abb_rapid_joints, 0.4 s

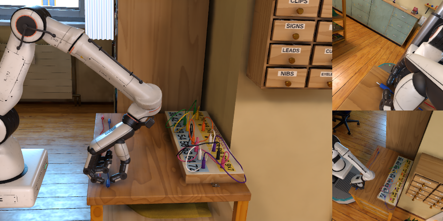R joints 8 17 111 -52 106 143, 422 -153 780, 2 -21 -98, -99 -11 0, 3, tips 25 49 155, 25 85 157, 9 61 105, -14 57 94, -30 55 84. Torso joints 332. Base. Camera 454 -1250 1438, 12 93 -35, 99 -11 5
MoveAbsJ [7.5,16.7,110.7,-51.5,106.0,143.0], vmax, fine, tool0;
g_MoveTo 2.9;
Set_thumb [24.7,49.1,154.7];
Set_index [25.1,85.3,156.9];
Set_middle [9.3,61.4,104.7];
Set_ring [-14.1,56.7,94.2];
Set_little [-30.1,55.4,84.3];
Set_torso [332.0];
Set_base [0.0,0.0,0.0];

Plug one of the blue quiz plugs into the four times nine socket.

MoveAbsJ [7.6,16.8,110.9,-50.9,104.9,143.7], vmax, fine, tool0;
g_MoveTo 0.0;
Set_thumb [24.7,54.1,154.7];
Set_index [26.1,80.3,156.9];
Set_middle [9.3,61.6,105.0];
Set_ring [-14.1,56.7,94.1];
Set_little [-29.9,56.2,84.4];
Set_base [-0.1,0.1,0.0];
